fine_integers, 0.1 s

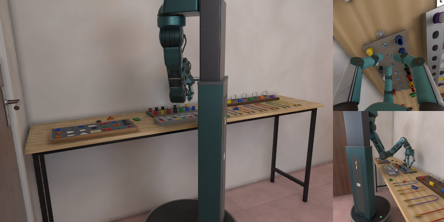R 115 -435 89, 1 1 -100, 16 99 1, 30, tips 0 -24 153, 20 11 152, -20 11 153. Base. Camera -294 1246 426, 30 -92 -24, -95 -31 -3
11466,-43512,8920,2573,31228,90,2960,0,-2367,15269,1969,1137,15238,-1981,1144,15258,0,0,0

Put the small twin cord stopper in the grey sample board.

4827,-45063,8909,4893,31029,37,2960,0,-2286,15266,1935,1175,15242,-1982,1171,15257,-1,1,2
